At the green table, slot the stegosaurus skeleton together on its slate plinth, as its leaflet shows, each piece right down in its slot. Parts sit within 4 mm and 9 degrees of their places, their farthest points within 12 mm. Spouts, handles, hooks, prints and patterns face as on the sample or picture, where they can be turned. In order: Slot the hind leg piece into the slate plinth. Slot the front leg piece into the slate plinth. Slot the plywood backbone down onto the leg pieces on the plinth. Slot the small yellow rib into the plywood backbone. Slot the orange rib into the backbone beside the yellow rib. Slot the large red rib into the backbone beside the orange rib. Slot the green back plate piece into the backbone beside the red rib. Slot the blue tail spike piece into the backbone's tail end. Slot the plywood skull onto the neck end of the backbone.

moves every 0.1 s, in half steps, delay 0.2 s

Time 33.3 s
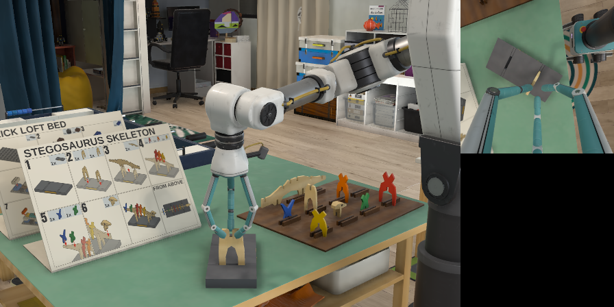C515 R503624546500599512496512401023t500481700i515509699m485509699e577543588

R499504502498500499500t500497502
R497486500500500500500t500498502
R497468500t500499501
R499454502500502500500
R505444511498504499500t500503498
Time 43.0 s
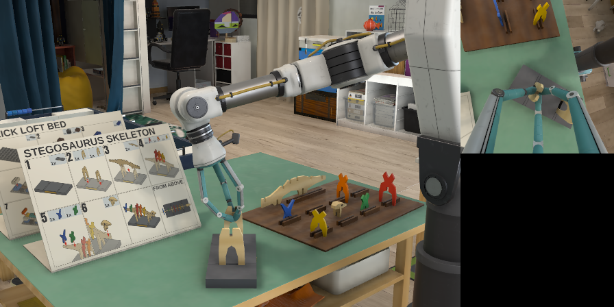C515 R505628577534594498497498400000t500493698i503505698m497505698e567538579

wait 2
R494512501498500499500
R493520500498500496500
R493528500
R493528500
R494526501
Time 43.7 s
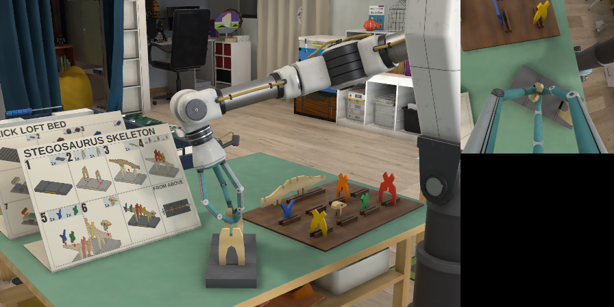C515 R505629577535594497497498400000t500493698i503505698m497505698e567539578

R494524501
R494526501
R497528500t500534483m538473473
Rm539473473
R497522500
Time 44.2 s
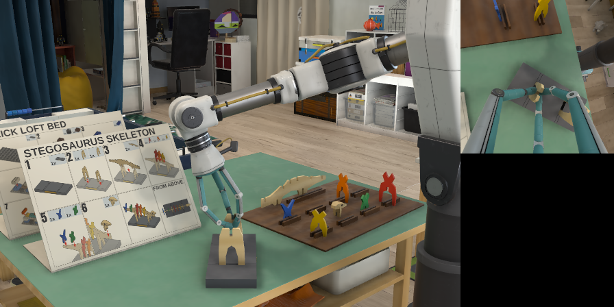C515 R504633577535593497497498400000t500493698i503506698m498506697e565540574

R496518502
hold
hold
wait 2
R496510499t500518493i478485488m521486489
R495504497t500501500i499500500m501500500
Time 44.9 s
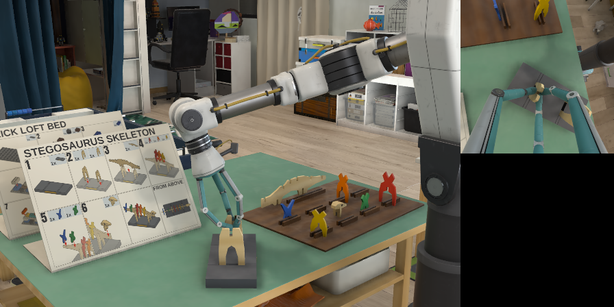C515 R504634577535593497497498400000t500493698i503505698m498505697e565541573

Rt500499500i501500500m499500500
R497502498t500499500i501500500m499501500
R496490499t500499499i500500499m499500499
R496474499t500499499i501501499m499501499
R494458501t500493500i507503500m494502501
R496450502t500491501i508502500m492502501
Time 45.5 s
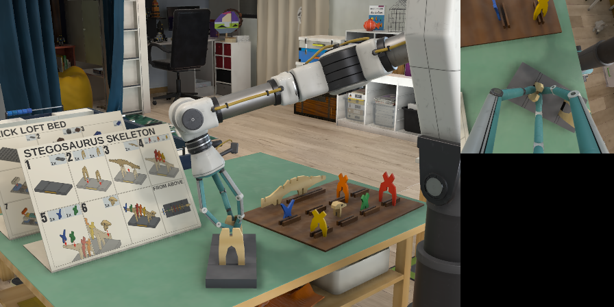C515 R504633576535593497497498400006t500489698i506507699m495507698e565541574

R495448504498500506500t500495502m493501502
R494452508499500512500t500500501i503500500m495500501e542476569
R492468511498500520500
R490480515497502528500
R489494512495502531500
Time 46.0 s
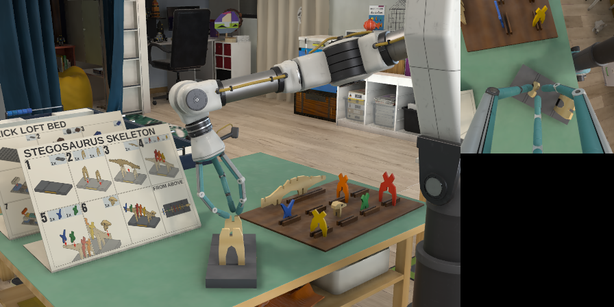C515 R504623577533594497497498400021t500482699i514509699m487509699e569537582

R489500512496502529500
R491512509496500522500
R493520507498500516500
R493520503499500509500
R494514501
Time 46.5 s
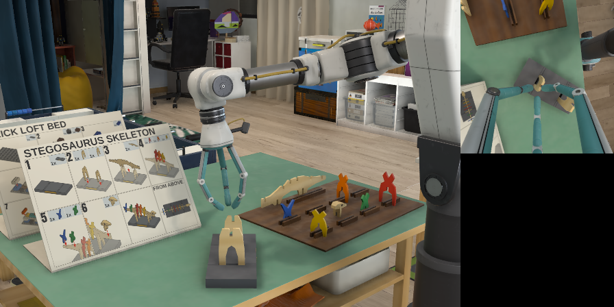C515 R501621579512599495497495400021t500483699i514509699m485509699e581538595

hold
hold
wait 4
R497512500
R498522499
R498528499
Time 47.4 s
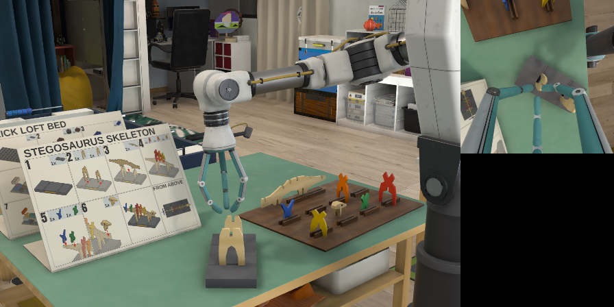C515 R500622579509599494497495400021t500483699i514509699m485509699e582539595

R496526499
R496524502
R496522502i501500501
R497528505
R497532505i501500502
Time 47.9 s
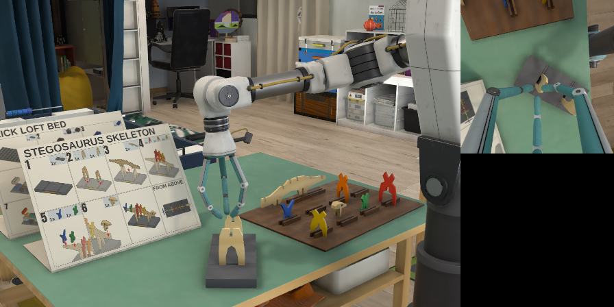C515 R500626579509599494497494400021t500483699i515509698m485509699e582541594

hold
Ri501501503
Ri501502503
Ri501502504
Ri501503504
